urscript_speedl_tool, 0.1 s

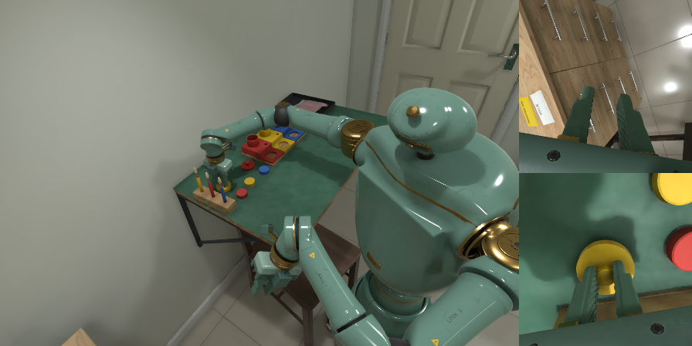R -243 799 897, 0 100 0, 85 0 -53, 17. L -77 713 383, -49 86 -13, 83 50 22, 25. Base. Camera 1782, -8 65 76, 99 12 0

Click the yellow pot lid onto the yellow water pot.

speedl(in_tool([0.029, -0.001, -0.084, 0.00, 0.00, 0.00]), a=5) # right
rq_move(255) # right
speedl(in_tool([0.000, 0.000, 0.000, 0.00, 0.00, 0.00]), a=5) # left
rq_move(196) # left
set_base([0.000, 0.000, 0.00])
